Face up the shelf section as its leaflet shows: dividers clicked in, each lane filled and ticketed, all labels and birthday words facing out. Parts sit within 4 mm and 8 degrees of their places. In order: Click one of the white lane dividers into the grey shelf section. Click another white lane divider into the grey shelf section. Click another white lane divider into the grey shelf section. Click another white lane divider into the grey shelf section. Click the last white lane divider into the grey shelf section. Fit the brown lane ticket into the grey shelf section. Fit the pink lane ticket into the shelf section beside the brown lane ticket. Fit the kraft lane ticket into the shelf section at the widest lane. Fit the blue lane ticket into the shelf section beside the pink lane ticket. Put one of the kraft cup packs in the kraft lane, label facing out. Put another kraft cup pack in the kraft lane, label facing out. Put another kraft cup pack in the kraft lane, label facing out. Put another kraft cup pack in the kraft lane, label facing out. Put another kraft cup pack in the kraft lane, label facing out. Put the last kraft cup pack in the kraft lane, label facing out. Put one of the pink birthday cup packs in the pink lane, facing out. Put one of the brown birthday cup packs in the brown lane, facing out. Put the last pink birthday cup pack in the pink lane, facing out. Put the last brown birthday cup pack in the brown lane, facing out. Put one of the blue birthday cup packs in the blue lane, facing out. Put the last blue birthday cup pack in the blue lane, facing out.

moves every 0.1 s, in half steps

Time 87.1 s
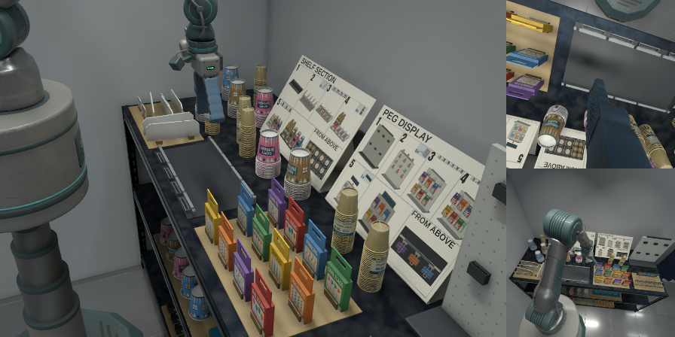C531 R472623522500600500462500593090e412485519

R498498501
B496502500
B484509500
B470517500
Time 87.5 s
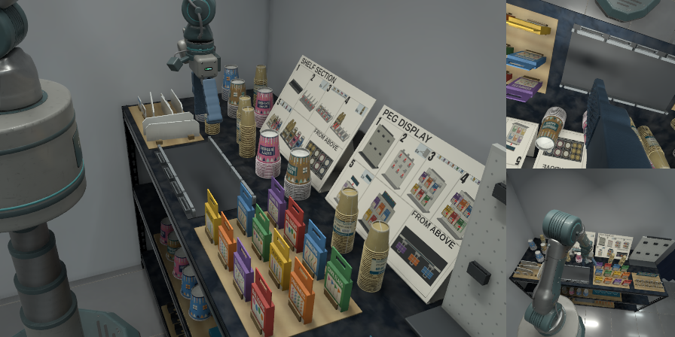C531 R469624522499600501462499593090e409485520

B458523500
B453526500
R498498500 B454526500
B462522500
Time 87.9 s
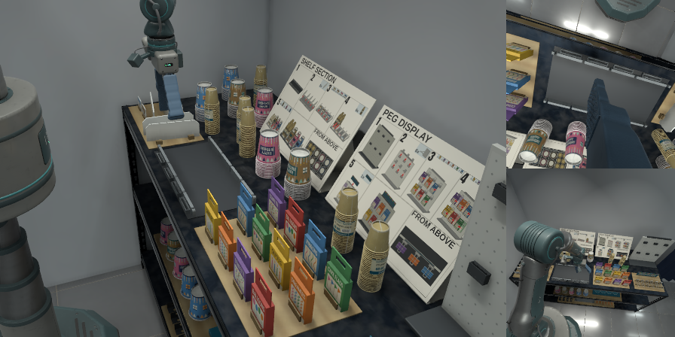C531 R446623525500600500462500593090e389484522

B474514500
hold
hold
hold
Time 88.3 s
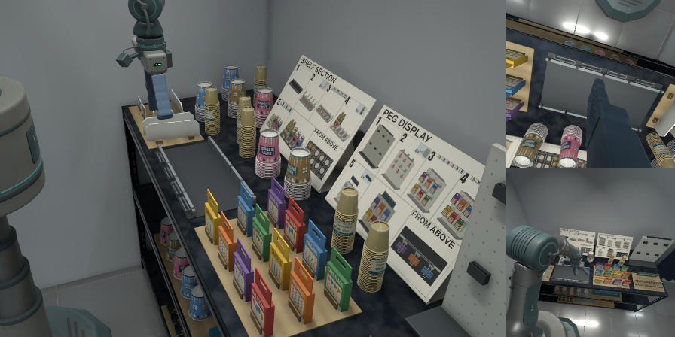C531 R442623525500600500462500593090e382485523

hold
hold
hold
hold
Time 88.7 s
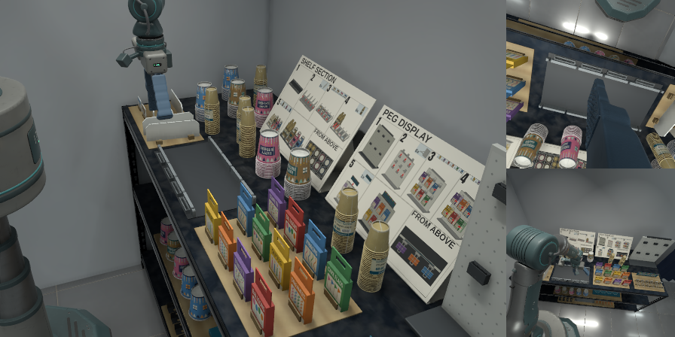C531 R442623525500600500462500593090e382485523

hold
R495498513
R491498529500502500460
R486496556500502500460
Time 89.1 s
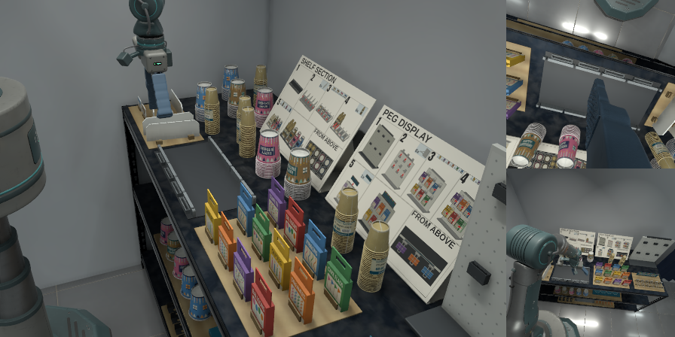C531 R441623529500600500463500593089e381485524

R482496582500502500460
R479498604500504500460
R477500614500504500460
R475512620500504500469
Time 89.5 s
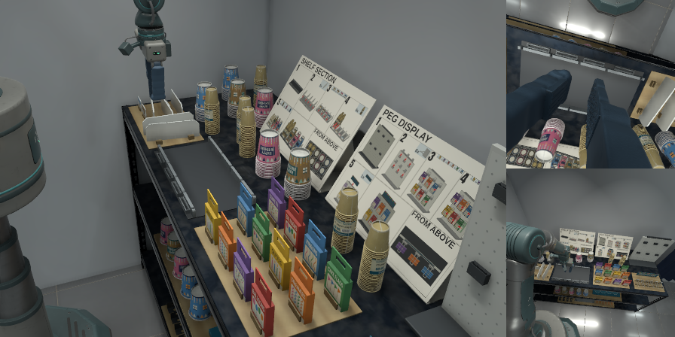C531 R438624550500600500465500594015e380485533

R475528620500504500500
R475554620502504500500
R475576620502504499500
R475592620502504499500
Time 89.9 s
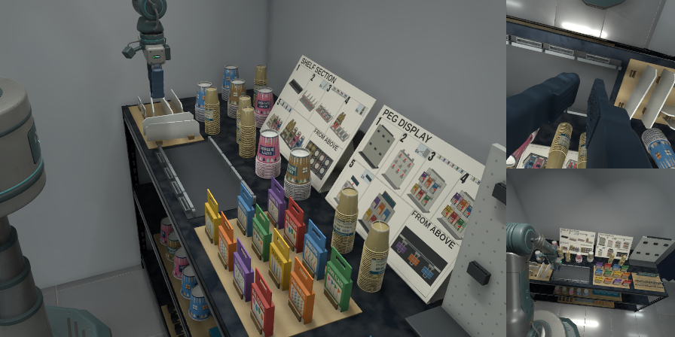C531 R433636574500600499468501595015e384491548

R475600620502504500500
R475602620502504500500
R476602618502506499500
R478596608
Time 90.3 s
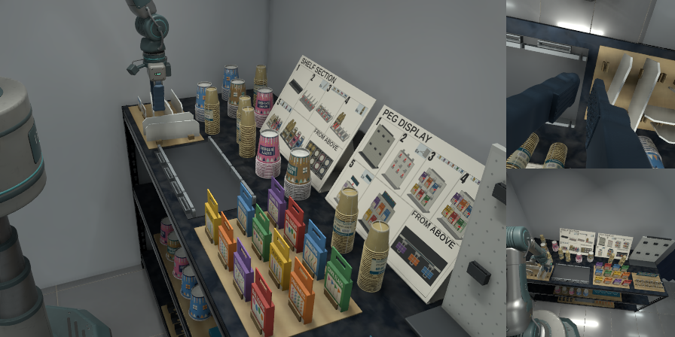C531 R429657599500600498472502596015e390507568

R480586592504504501500
R486562567
R492538541502502499500
R496516518502500499500
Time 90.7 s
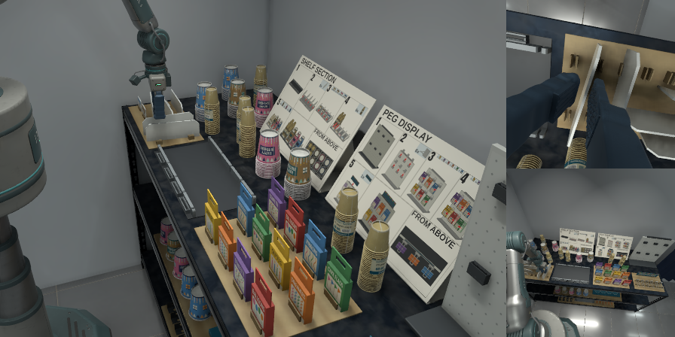C531 R427668612500600499473501596015e391520580

hold
hold
hold
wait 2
R499496496
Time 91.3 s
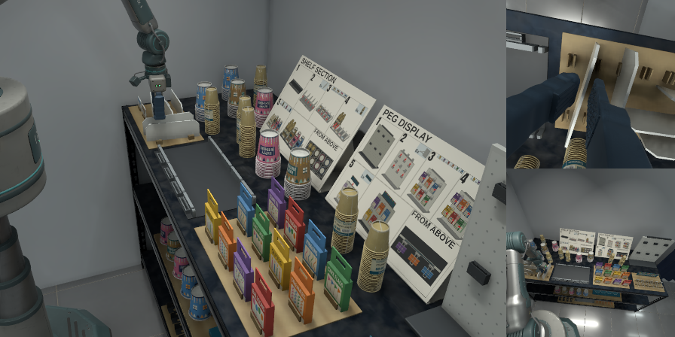C531 R427669612500600500473500596015e391521581

R497496495
hold
hold
hold
R510506500
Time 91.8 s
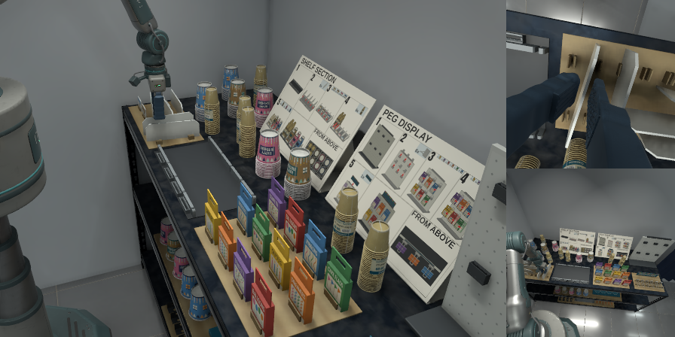C531 R426669612500600500473500596015e391521581

R521516505
R535534508
R543546510
R537546509
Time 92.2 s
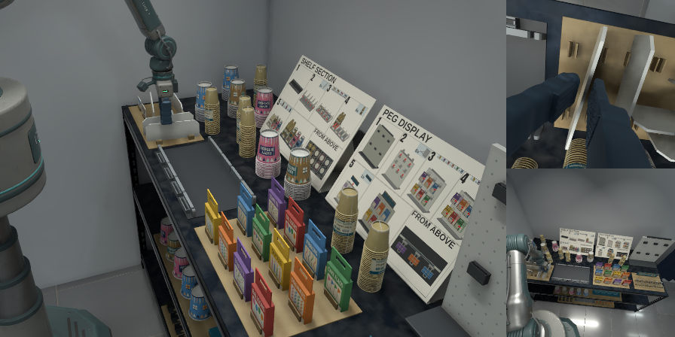C531 R433675614499600499473500596015e396529582

R525534506
R513518499
R506508493
hold
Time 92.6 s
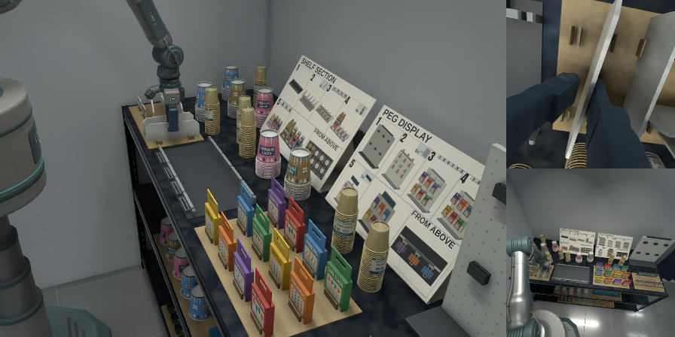C531 R437681614499600499473500596015e398534583

R501498496
hold
R499498496500500498486
hold
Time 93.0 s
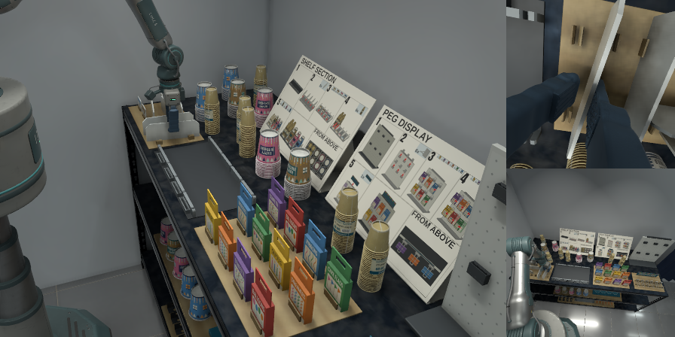C531 R437681614500600500473500596013e398534582

R499498498500500500500
hold
hold
R499496498
R499488498
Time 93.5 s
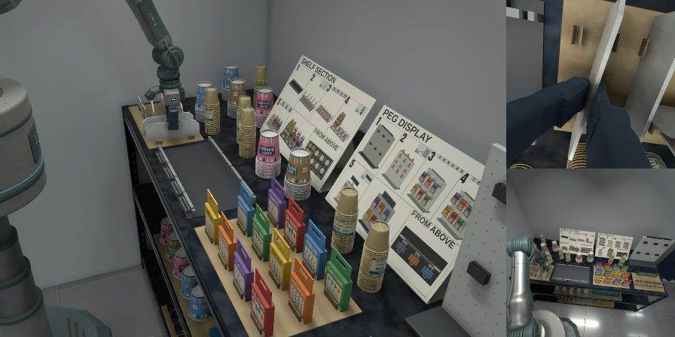C531 R437681614500600500473500596003e398534582

R499474498
R499450498
R499424498
R499418498
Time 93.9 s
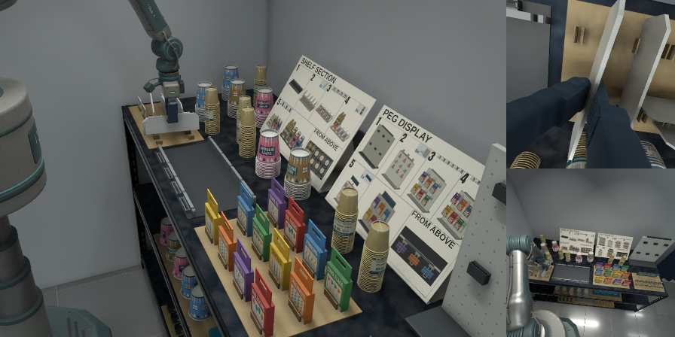C531 R437672614500600500473500596003e396527581

R499432498
R499458498
hold
hold
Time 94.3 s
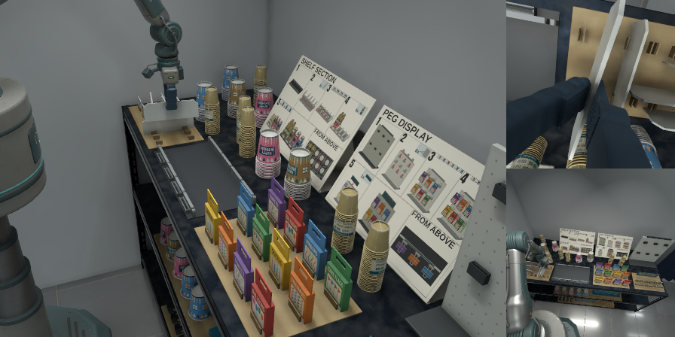C531 R437663614500600500473500596003e393521578

hold
R501496480500498500500
R504500460500494500500
R507514428502488500500
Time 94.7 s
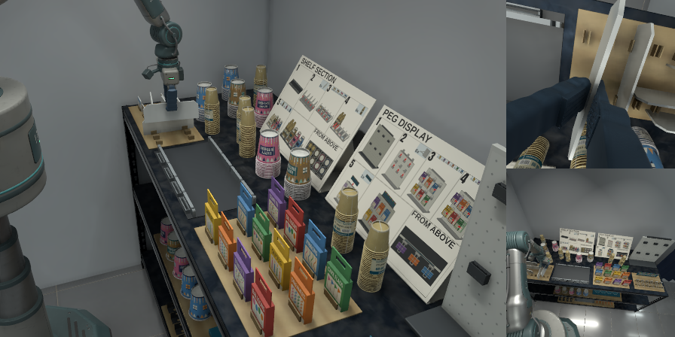C531 R437663610500600499471500596003e394520577

R509532410502484500500
R507540417502486500500
R505536444500492500500
R501520471500496498500
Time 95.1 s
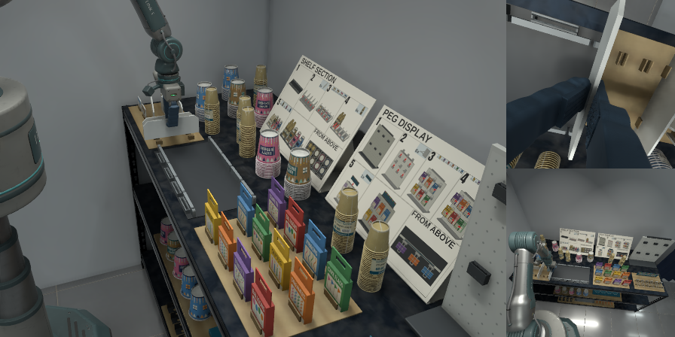C531 R439671595499600501463499593003e401522570

R500506490500498498500
hold
hold
R515502506
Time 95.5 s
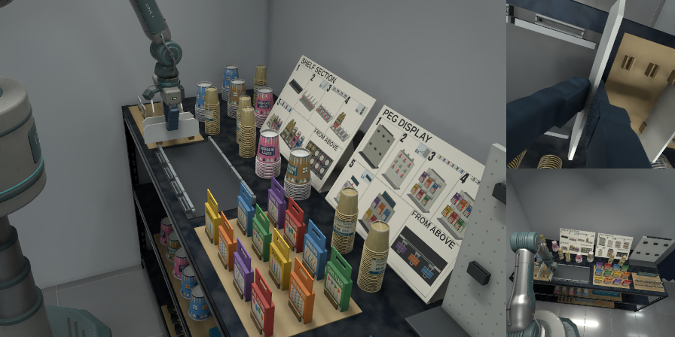C531 R439672594500600501462499592003e401522570

R534508514
R543512517
R543510517500500500500
R528506511
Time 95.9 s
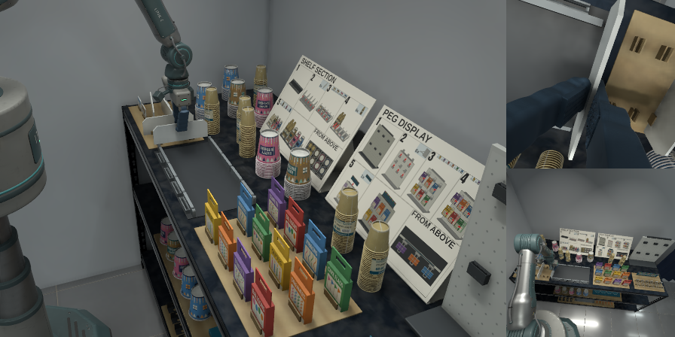C531 R447674597499600501462499593003e404528571

R515502506
R502506500
R500512498
R499522498
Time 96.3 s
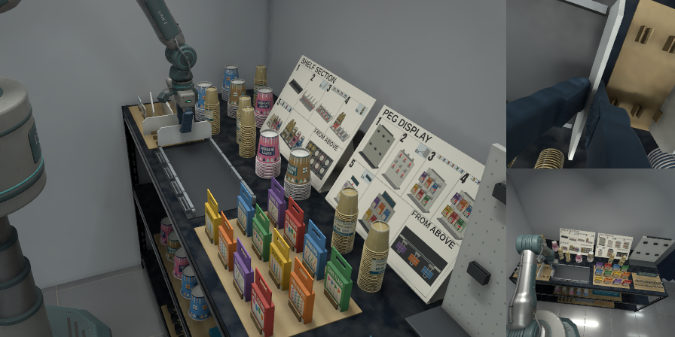C531 R449676598500600501462499592003e405531571

R500528498
R498528500
R498520500
R500514500
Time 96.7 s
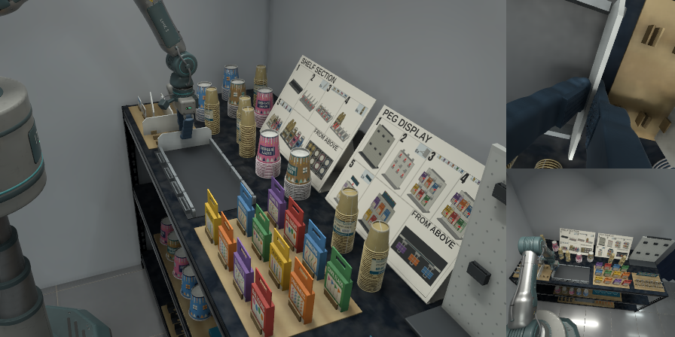C531 R449681598499600500462499592003e407535572

R500516500
hold
R500518500
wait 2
R500504500
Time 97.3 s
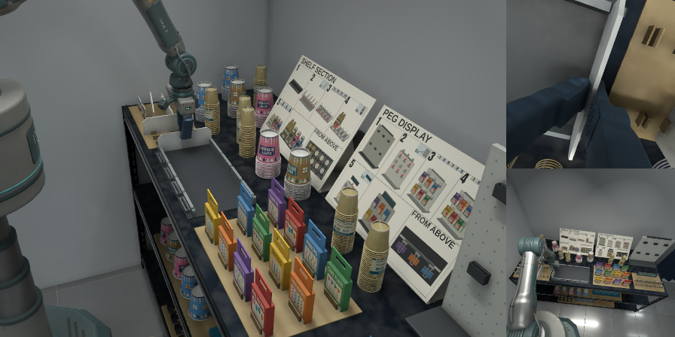C531 R449681598500600501462499592003e407536572

R498494500
R498490500
hold
R498490500500500500500
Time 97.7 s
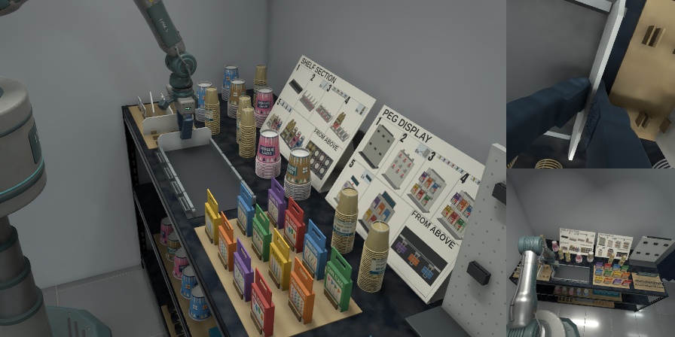C531 R449681598500600501462499592003e406535572

hold
hold
R498490500500500500510
R498490500500500500507
hold
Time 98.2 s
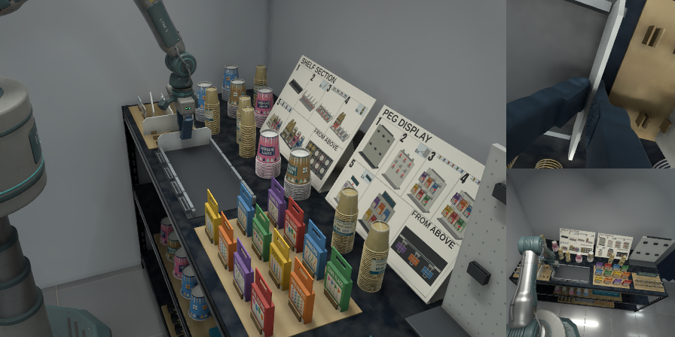C531 R449681598500600500462500592004e406534572

R499492498
R499496496
R498484500
R498466501
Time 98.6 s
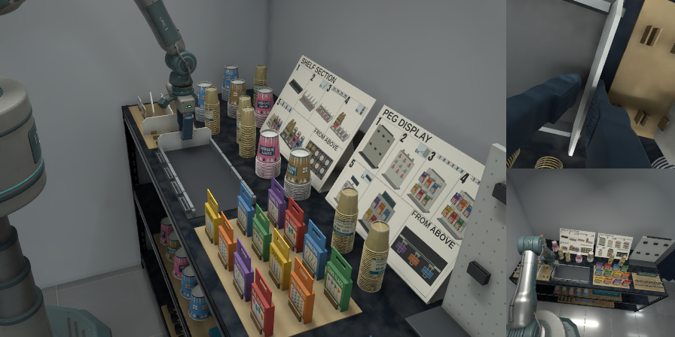C531 R449679598500600500462500592013e406533572

R493440502
R488428505
R474440524
R453466542
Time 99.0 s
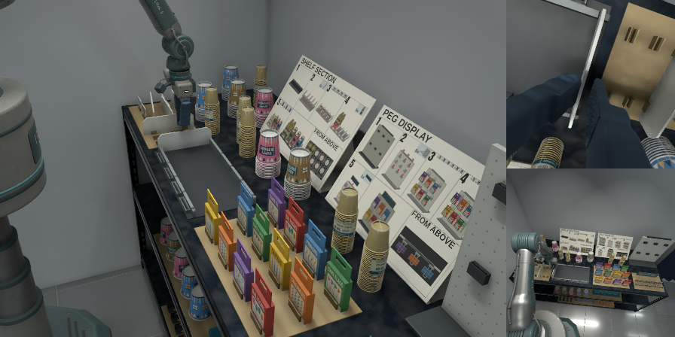C531 R446667600500600501462499592013e401523571

R432486568
R417496581498498500500
R412500584
R420500575
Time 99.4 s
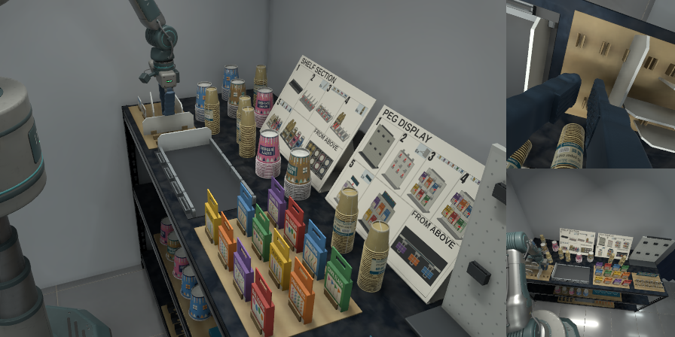C531 R431666616500600499461501592013e391522581

R442508554
R463516532
R482514514
hold
